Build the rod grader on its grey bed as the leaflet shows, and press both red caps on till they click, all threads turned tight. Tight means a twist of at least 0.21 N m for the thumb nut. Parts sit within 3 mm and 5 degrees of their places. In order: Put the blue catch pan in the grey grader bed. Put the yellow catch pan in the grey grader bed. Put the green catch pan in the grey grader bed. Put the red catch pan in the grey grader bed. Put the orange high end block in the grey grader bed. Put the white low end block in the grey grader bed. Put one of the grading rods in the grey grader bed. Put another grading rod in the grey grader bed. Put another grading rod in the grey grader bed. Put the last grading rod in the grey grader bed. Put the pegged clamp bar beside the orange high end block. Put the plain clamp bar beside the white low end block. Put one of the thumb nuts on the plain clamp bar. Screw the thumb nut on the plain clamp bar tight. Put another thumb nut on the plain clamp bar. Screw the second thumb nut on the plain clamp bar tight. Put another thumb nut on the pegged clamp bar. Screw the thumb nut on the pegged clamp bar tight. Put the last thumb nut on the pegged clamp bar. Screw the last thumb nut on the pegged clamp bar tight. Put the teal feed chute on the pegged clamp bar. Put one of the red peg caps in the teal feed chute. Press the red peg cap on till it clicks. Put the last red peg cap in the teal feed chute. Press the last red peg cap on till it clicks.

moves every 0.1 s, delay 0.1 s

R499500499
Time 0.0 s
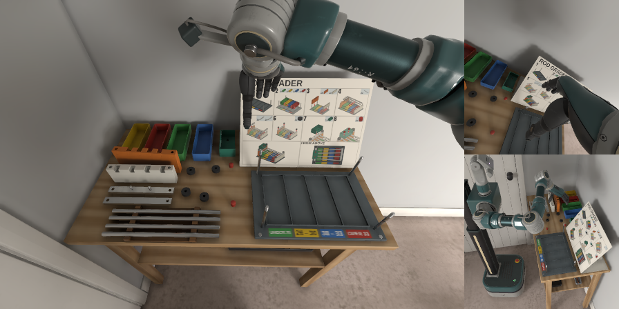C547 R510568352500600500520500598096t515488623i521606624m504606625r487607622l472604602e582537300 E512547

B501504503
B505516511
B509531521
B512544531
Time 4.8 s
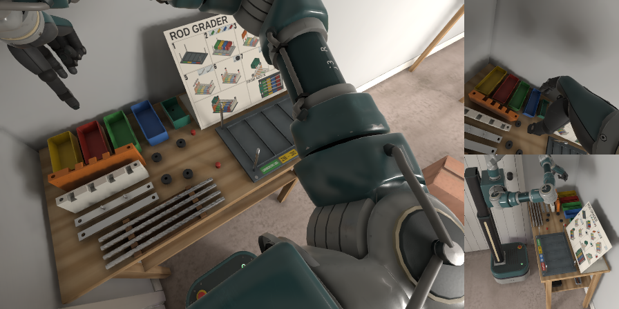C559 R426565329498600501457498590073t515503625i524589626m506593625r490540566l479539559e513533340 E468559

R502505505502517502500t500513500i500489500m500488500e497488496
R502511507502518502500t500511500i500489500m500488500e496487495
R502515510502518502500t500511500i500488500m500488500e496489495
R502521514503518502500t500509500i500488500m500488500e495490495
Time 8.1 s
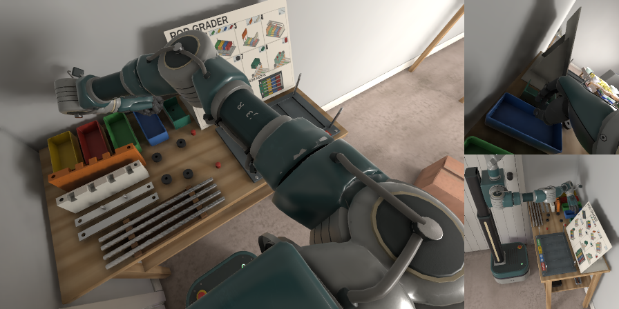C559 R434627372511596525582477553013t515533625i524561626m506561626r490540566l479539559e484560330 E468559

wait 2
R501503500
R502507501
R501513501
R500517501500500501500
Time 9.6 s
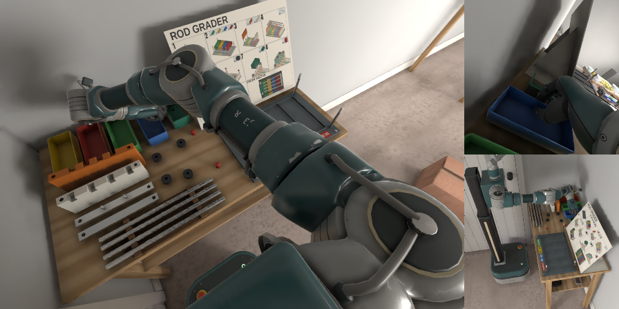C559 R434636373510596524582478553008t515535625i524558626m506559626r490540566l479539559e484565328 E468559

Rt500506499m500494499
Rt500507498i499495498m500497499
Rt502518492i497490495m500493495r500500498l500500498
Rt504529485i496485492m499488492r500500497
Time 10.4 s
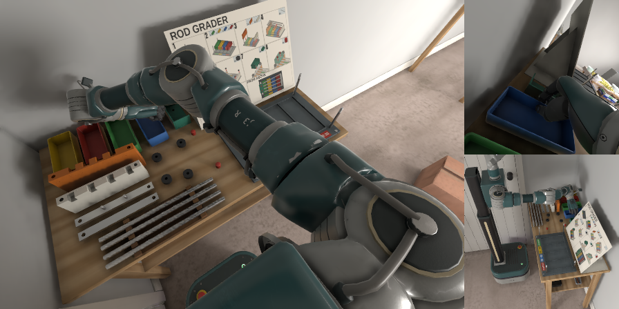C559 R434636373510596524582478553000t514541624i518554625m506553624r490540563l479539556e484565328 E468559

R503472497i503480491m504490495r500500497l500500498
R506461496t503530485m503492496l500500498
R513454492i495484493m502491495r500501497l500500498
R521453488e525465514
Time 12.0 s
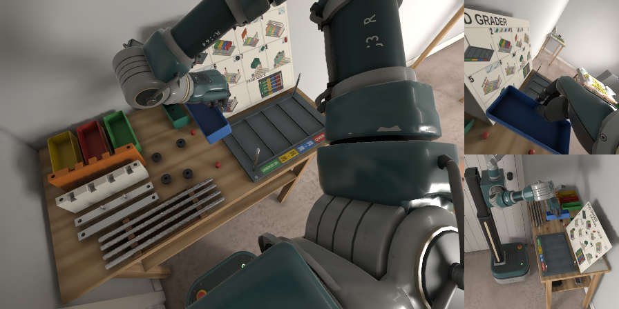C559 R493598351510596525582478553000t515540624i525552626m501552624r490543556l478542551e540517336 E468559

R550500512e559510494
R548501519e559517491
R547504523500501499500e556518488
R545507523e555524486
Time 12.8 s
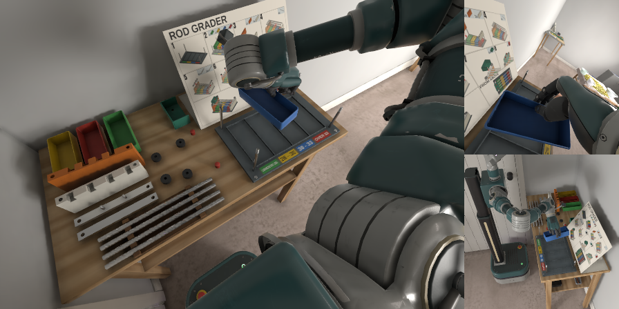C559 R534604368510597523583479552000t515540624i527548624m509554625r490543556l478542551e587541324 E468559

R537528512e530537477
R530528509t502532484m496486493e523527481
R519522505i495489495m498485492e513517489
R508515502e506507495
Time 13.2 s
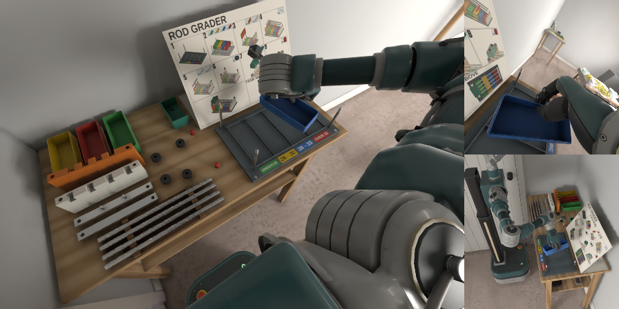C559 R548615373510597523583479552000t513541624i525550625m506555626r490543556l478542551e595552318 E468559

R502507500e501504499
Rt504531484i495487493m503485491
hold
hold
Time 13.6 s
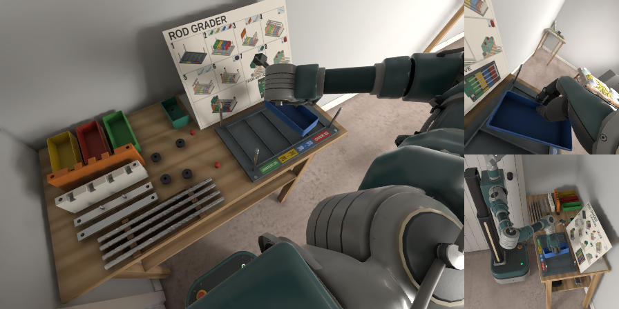C559 R550619374511597524583478552000t512540624i525551625m503554625r490543556l478542551e596554317 E468559

Rt504531484m499487493
R499499499
hold
hold
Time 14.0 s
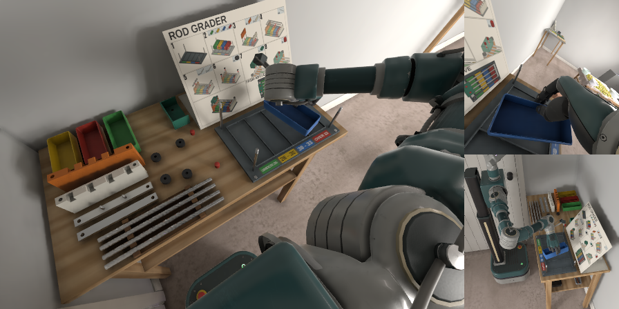C559 R550619374510597524583478552000t513541624i524551625m508554625r490543556l478542551e596554317 E468559

R500500499499501501500t505531484i496487494
R500501499498503502500
R500502500496505503500
R500502501494507505500t507530484m496486492
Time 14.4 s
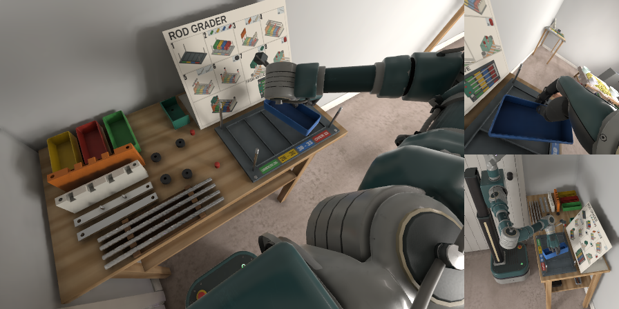C559 R550620374509597522584480550000t512541624i521551625m509554625r490543556l478542551e596554317 E468559

R501503502493509507500
R502505502492510508500t509530485m498485492
R502505502493509508500
R501505501494507507500
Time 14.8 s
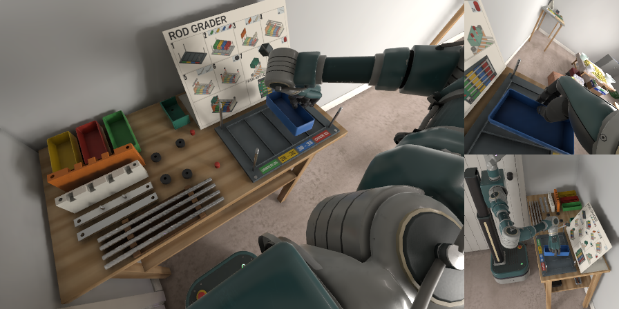C559 R551622375501599510592495539000t512541624i520552625m504553624r490543556l478542551e595553318 E468559

R501508500496504507500
R500512499497501508500
R500514499498500508500
R500513499499500506500
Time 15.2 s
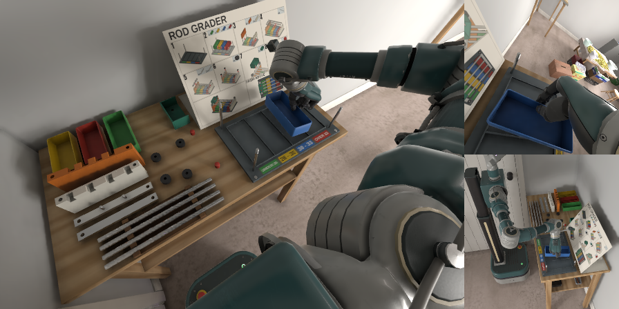C559 R551626375492600504594506535000t513541624i521552625m507553625r490543556l478542551e596553317 E468559

R500512499
R500510499500500501500
R500505499
R501502499
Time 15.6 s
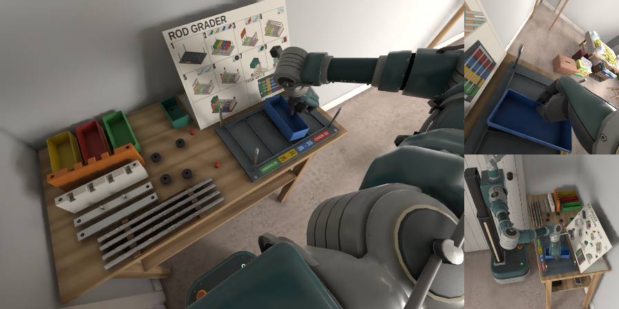C559 R550632375486599503593512534000t513541624i521552625m507553625r490543556l478542551e596554317 E468559

R503501498
R504500498t508531484i499485493
R502501498501500497500
R498502498502500494500
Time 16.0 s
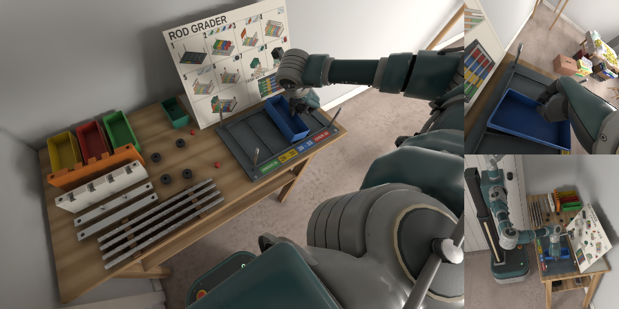C559 R552632375486599504593512534000t513541624i521552625m507554625r490543556l478542551e596555316 E468559

R495503498501500493500
R495504498501500493500
R496505498t508531484m498485491
hold
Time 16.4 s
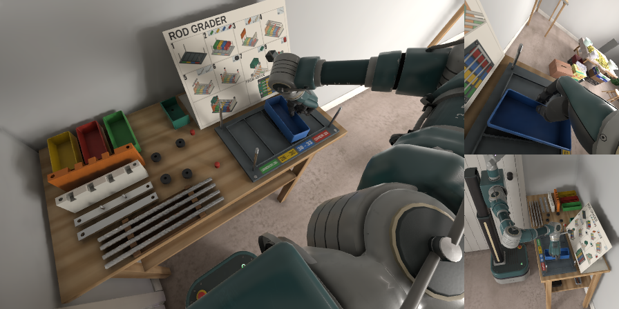C559 R551632375495600506594502535000t513541624i521552625m507554625r490543556l478542551e593554320 E468559

hold
Rt510531485m502487494
hold
hold
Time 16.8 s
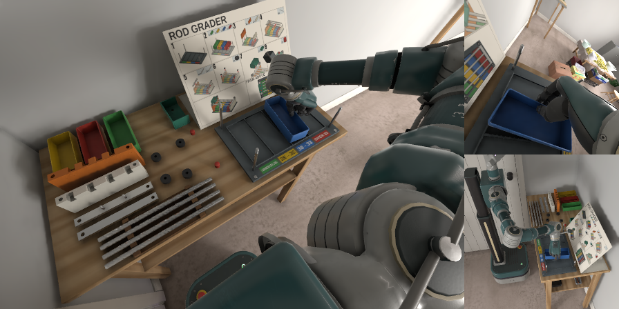C559 R551632376496600507594501535000t512541624i521552625m504554625r490543556l478542551e593554321 E468559

Rm500486492
hold
R499505499
R499503498m502487493
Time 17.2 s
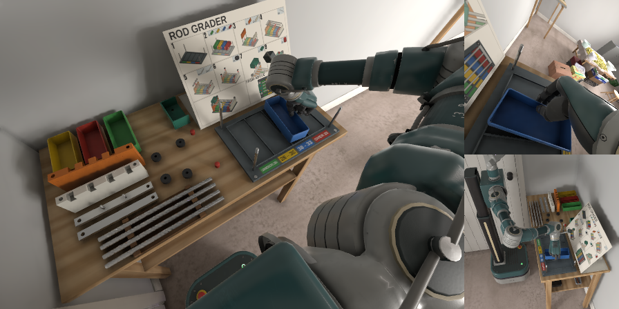C559 R551632376496600507594501535000t512541624i521552625m502554625r490543556l478542551e593554321 E468559

R499500498499500500500
R499493498
R499487498t509531484m504488494
R499487499
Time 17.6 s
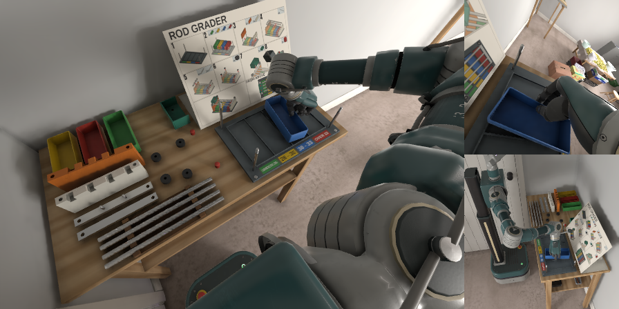C559 R551631375496600506594502535000t513541624i521553625m501553624r490543556l478542551e593554320 E468559

R499490499
Rm499485492
hold
hold
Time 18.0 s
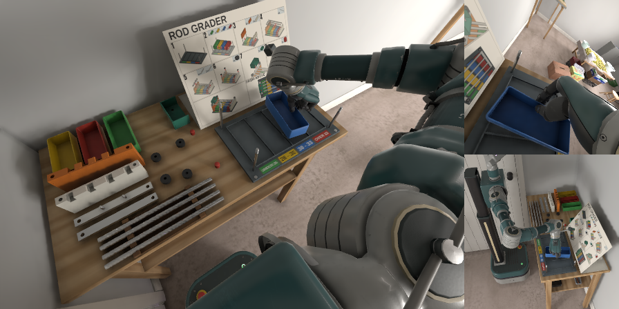C559 R550627375496600506594502535000t515541624i522553625m506553625r490543556l478542551e594553319 E468559

Rm502490494
Rm504492496
hold
Rt505531484m502489494
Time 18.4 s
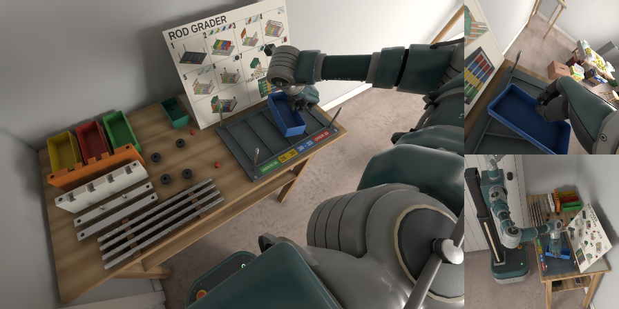C559 R550627375496600506594502535000t515541624i522554626m505553625r490543556l478542551e594553319 E468559

Rt505530484m499487492
hold
R500499498500499500500m497486491
R500499498501497501500
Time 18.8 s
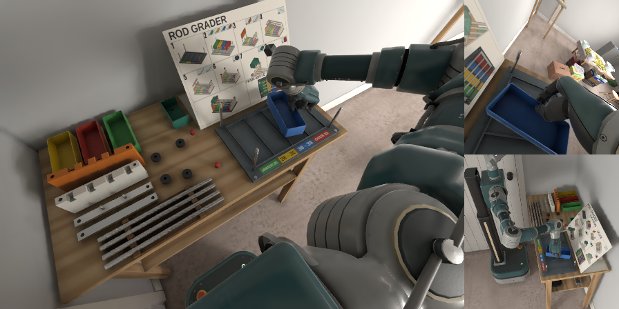C559 R550627375496600506594502535000t516541624i522554626m508552624r490543556l478542551e594553319 E468559

R500500499502494502500m498487493
R500501499503491503500t504530484m501490494
R500501498503488505500
R500501498503487506500m497486492
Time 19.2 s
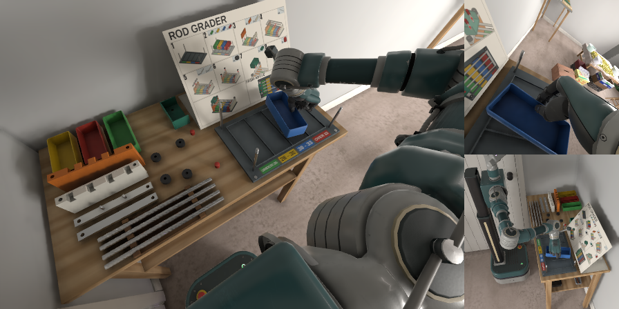C559 R550628375493599508590503543000t516541624i522554626m508552624r490543556l478542551e597554316 E468559

R500502498503488506500
R500502498502489505500
R499502499501492504500m500488494
R499503499501495502500
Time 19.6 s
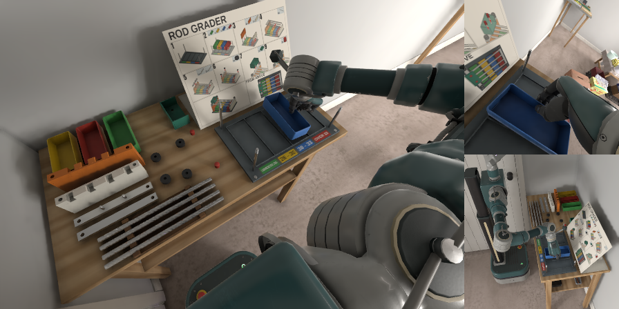C559 R550629375484598509581508559000t515541624i522554626m505552624r490543556l478542551e602557308 E468559

R500506499
R500508498t503530485i498484493m496485491
R501505499500500501500
R501502499
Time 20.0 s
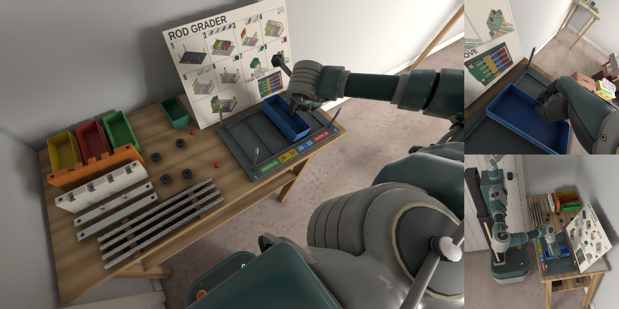C559 R550631375482598509578509562000t516541624i522553626m508552625r490543556l478542551e603557307 E468559

R503500498m498487493
R505499498500500499500
R503500498501500496500
R498501498502500494500t502531484m496485490
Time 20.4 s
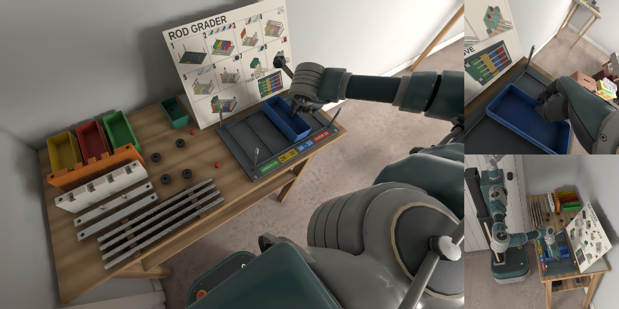C559 R552632375482598509578508562000t516541624i522553626m509552624r490543556l478542551e604557307 E468559

R495502498502500493500
R495501499502500493500i498485493m497486491
R496501499m499488493
Rm500489494
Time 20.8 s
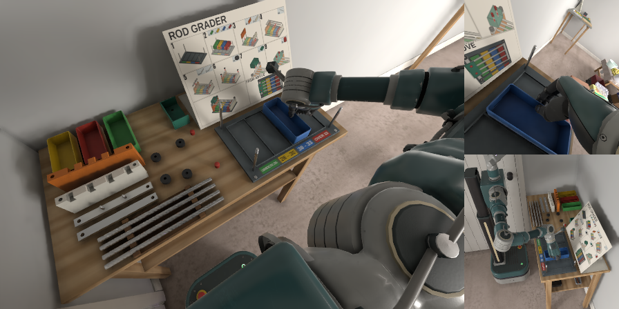C559 R550633375492599512578499563000t515541624i523554626m505552624r490543556l478542551e600556311 E468559

hold
Ri497486494
Rm497486492
R499499499
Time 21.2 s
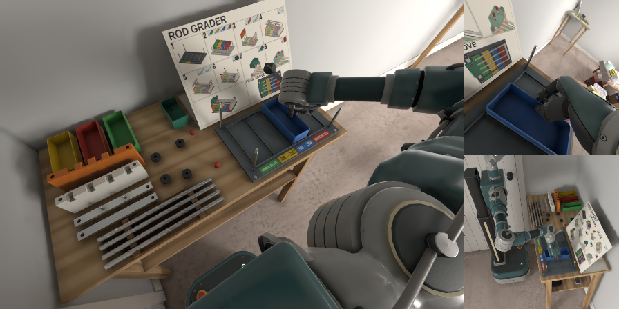C559 R550633375492599512578499562000t516541624i524554626m509552624r490543556l478542551e600556312 E468559

hold
Rm500489494
Rt502523489i498489496m500493496
Rt500508497i499496499m500497499
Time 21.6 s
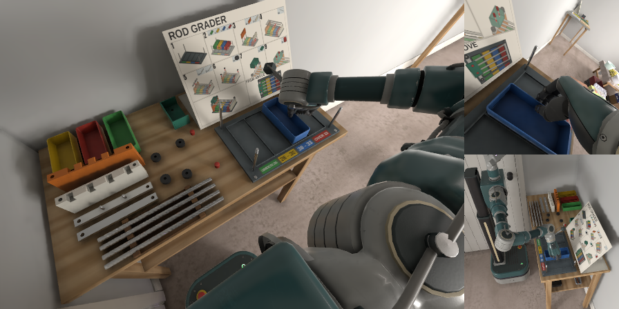C559 R550633375492599512578499562000t515541624i524554626m505552624r490543556l478542551e600556311 E468559

Rt500499500i500501500m498500500
Rt500498500m500501500
Rt500498500i500502500m500502500
Rt500498500i500502500
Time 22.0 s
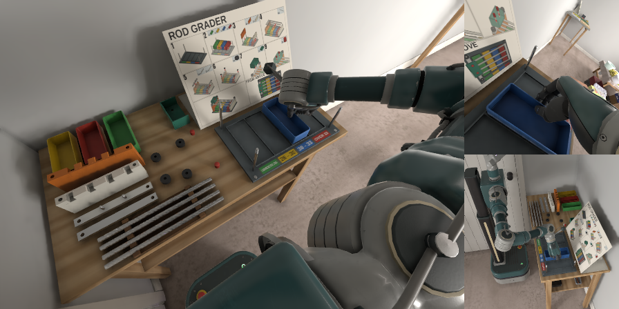C559 R550633375492599512578499562001t516539624i524556626m505554625r490543556l478542551e600556311 E468559

Rt500495500i500507500m500505500r500499501l500499501
Ri499505499m500506500r500500503
Ri499503499m501505500r500499504l501498505
Rr500499503l501499504
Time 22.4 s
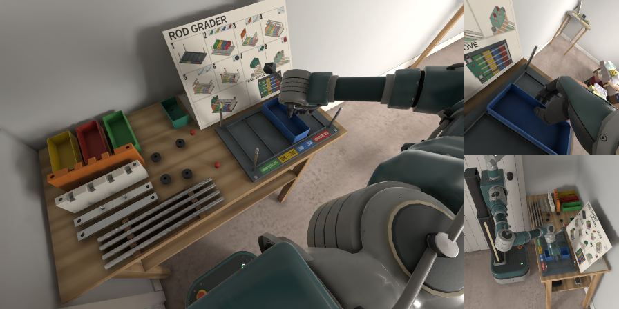C559 R550633375492599512578499563010t516535624i524561626m505558625r490542557l478541552e600556311 E468559

Rr500497504l501498504
Rt499499500r500498504l500500504
Rl500500504
Rr500500502
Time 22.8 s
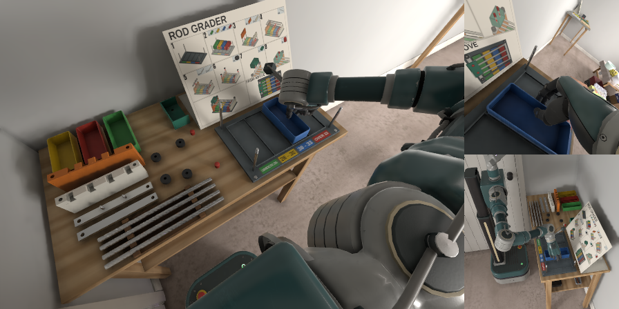C559 R550633375492599512578499563013t515533624i523561625m506561625r490540563l478539558e600556311 E468559

Rr500500502
Rr500500502
R500494499
R500489499
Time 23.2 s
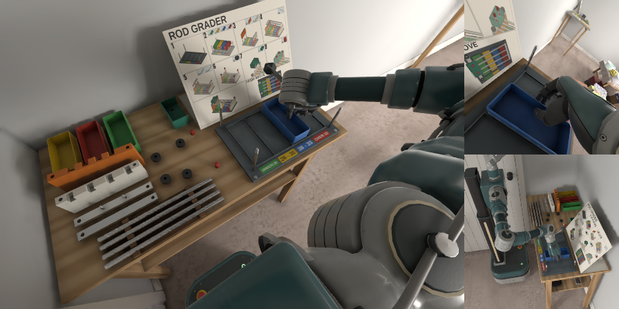C559 R550633375492599512578499563013t515533624i523561625m506561625r490540566l478539560e600556311 E468559

R500486498
R501486496
R505484490
R509481485
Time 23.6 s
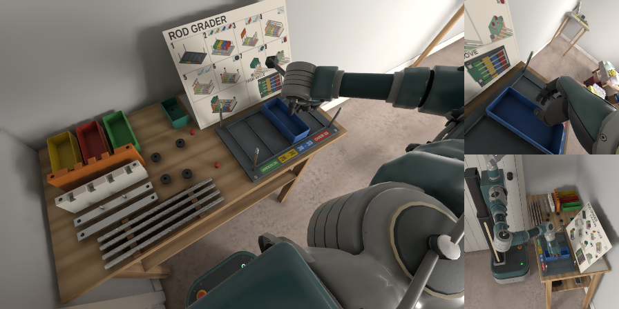C559 R551627374492599512578499563013t515533624i523561625m506561625r490540566l478539560e602557309 E468559

R508477487
R503474495
R495483506
R489497513
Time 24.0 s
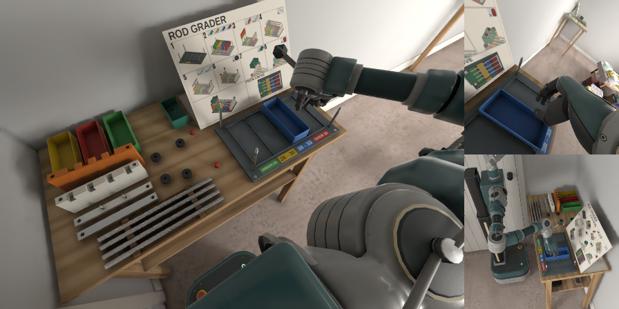C559 R553618371491599512578499562013t515533624i523561625m506561625r490540566l478539560e606558303 E468559

R490507512
R495510505
R499506500
hold
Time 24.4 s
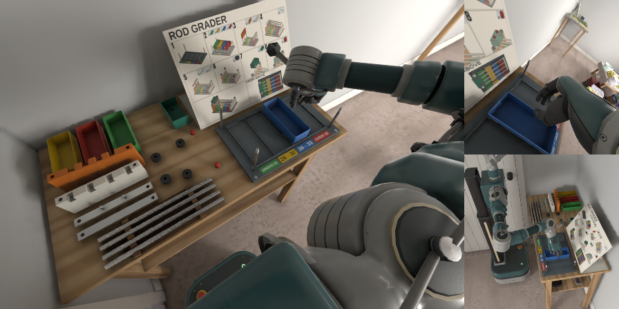C559 R550621375492599511578499562013t515533624i523561625m506561625r490540566l478539560e603556308 E468559

hold
hold
B500500501
B498501511
B496503528
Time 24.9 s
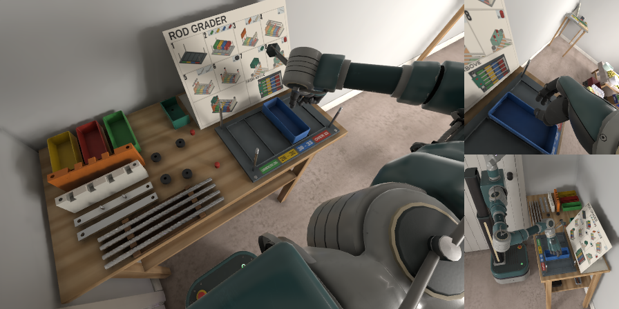C559 R550621375491599512578499562013t515533624i523561625m506561625r490540566l478539560e603556308 E468559

B493504545
B492506557
B491506561
B492506557
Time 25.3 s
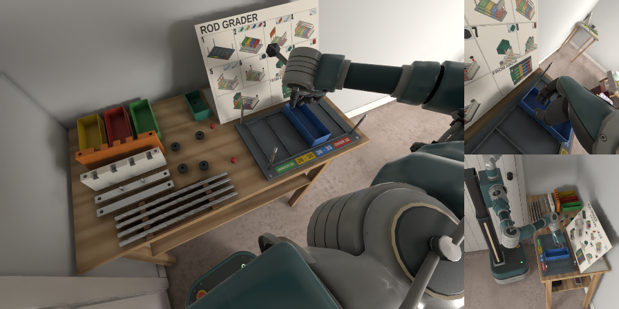C559 R550620375491599512578499563013t515533624i523561625m506561625r490540566l478539560e605556306 E468559

B493505545
B496503528
hold
hold
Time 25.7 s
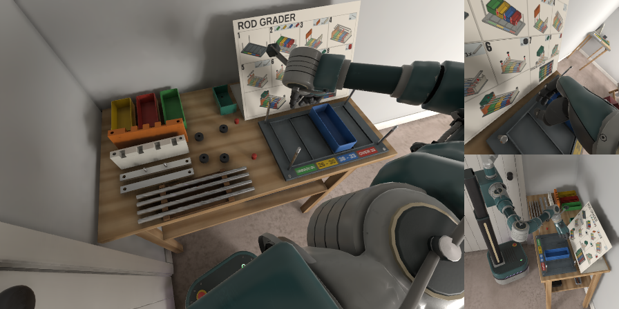C559 R551620375492599512578499562013t515533624i523561625m506561625r490540566l478539560e603556308 E468559

hold
hold
hold
R499497498500502500500
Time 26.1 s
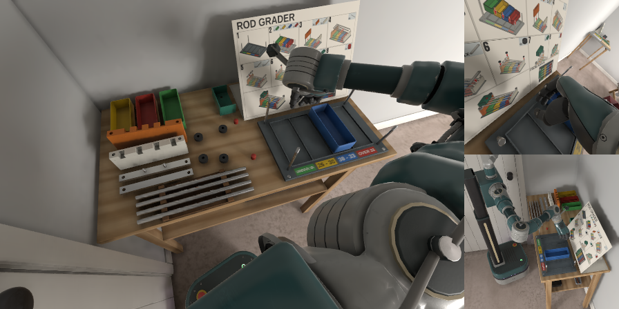C559 R550621375492599512578499562013t515533624i523561625m506561625r490540566l478539560e603556308 E468559

R498495498500505500500
R495493496499509499500
R491491493498514499500
R486491491498517499500
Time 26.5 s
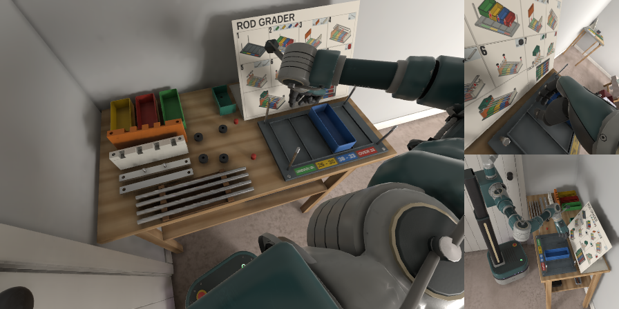C559 R548618373494599511586500551013t515533624i523561625m506561625r490540566l478539560e600555312 E468559

R483492489498518499500
R481492488498519499500
R481493487498519499500
R480494486498518499500
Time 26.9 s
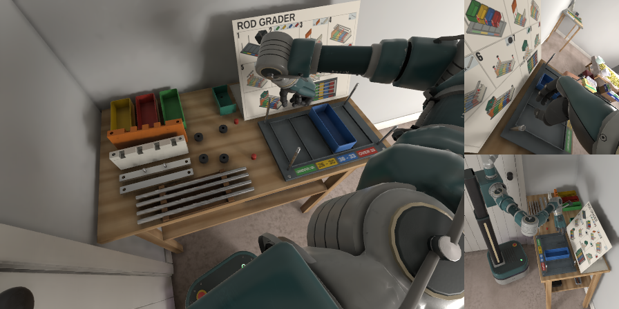C559 R542615369497599510596500529013t515533624i523561625m506561625r490540566l478539560e593553320 E468559

R479494486497519499500
R479494485497519500500
R478495486498519500500e477491516
R478495486498519500500e476487515
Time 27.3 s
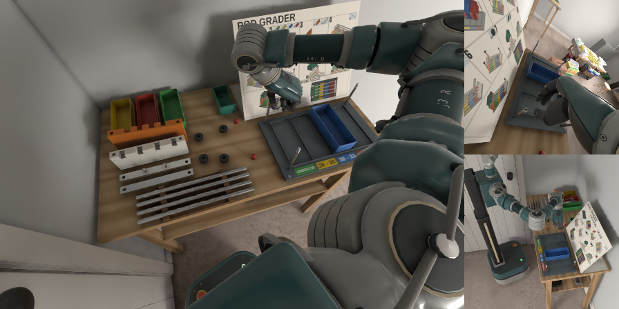C559 R532613362500600507600500498013t515533624i523561625m506561625r490540566l478539560e580550330 E468559

R477494487497519500500e476489514
R477495488497518500500e478491512
R477496489498518501500e478487510
R477496490498519501500e479482508
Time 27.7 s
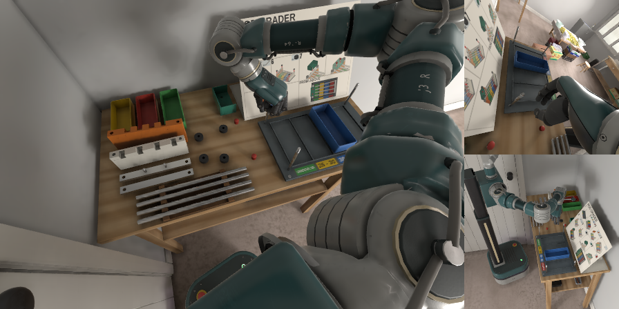C559 R523611358501600504596500473013t515533624i523561625m506561625r490540566l478539560e572546335 E468559

R476495491498519501500e478487508
R475496492498519501500e481495507
R475497493498519502500e484499506
R474496495498519502500
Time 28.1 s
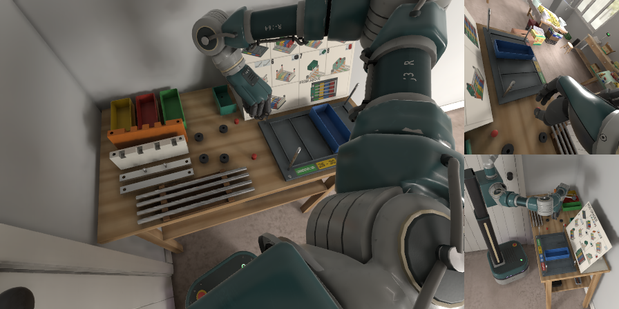C559 R513610354501600501585500447013t515533624i523561625m506561625r490540566l478539560e563541339 E468559

R473496496498518502500
R473497498498518502500
R472497499499519502500
R471497501499519502500
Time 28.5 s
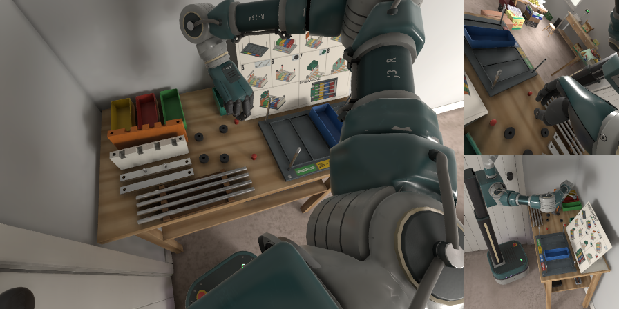C559 R499608354497600498564500423013t515533624i523561625m506561625r490540566l478539560e553541342 E468559

R470497502499518502500
R469498503499518502500
R469499504499519502500
R468501504500519503500
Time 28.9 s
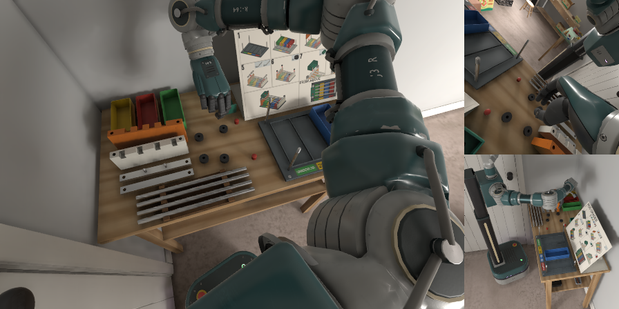C559 R486608355494600497540499408013t515533624i523561625m506561625r490540566l478539560e546543343 E468559

R467502503500519503500
R467502503500518503500
R466503503500518502500
R465503504500519502500
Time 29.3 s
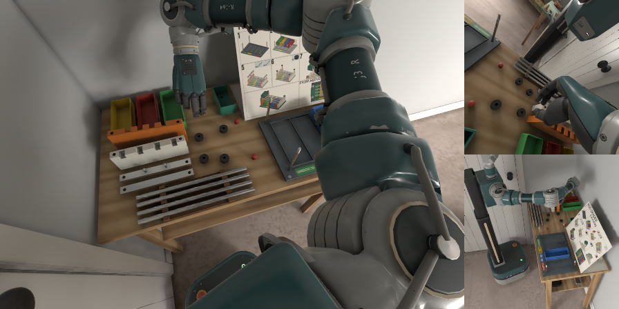C559 R473609357491600498516500401013t515533624i523561625m506561625r490540566l478539560e540544344 E468559

R465504504500519503500
R465505503501519503500
R465505503501519503500
R464505503501519503500
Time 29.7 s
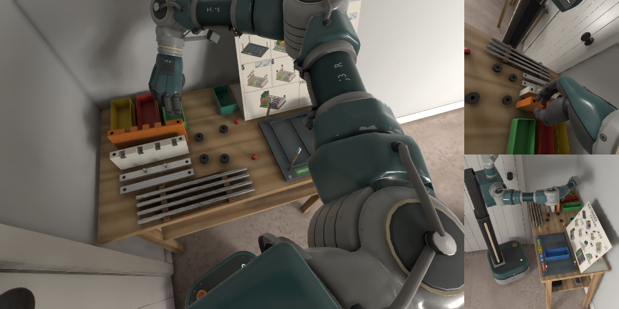C559 R456611360487599502484500401013t515533624i523561625m506561625r490540566l478539560e531547345 E468559

R464506503501518503500
R463506503502518502500
R463507503502519502500
R463507503502519503500
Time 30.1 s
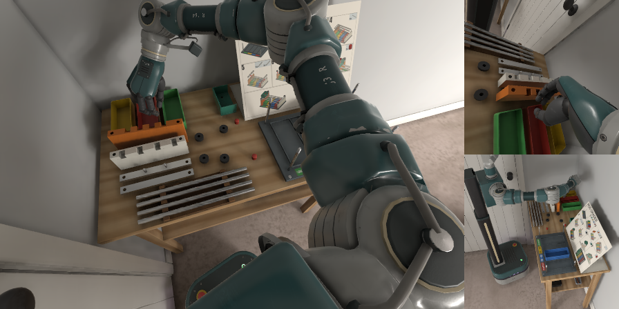C559 R440614362486599507457500410013t515533624i523561625m506561625r490540566l478539560e524550344 E468559

R463507504502519503500
R463507503502519502500
R463508503502519502500
R463508503502518502500
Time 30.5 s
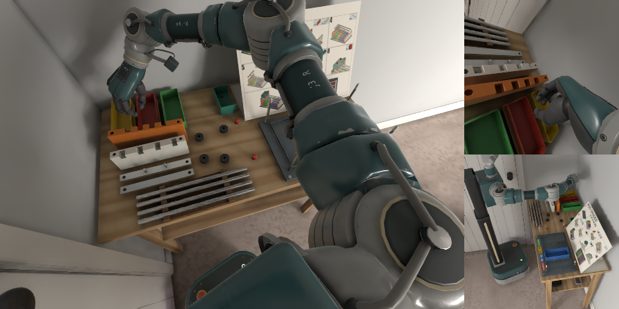C559 R426617364486598512436500423013t515533624i523561625m506561625r490540566l478539560e518551344 E468559

R464508503503518502500
R464508503503519502500
R465508503503519502500
R466509503503518501500
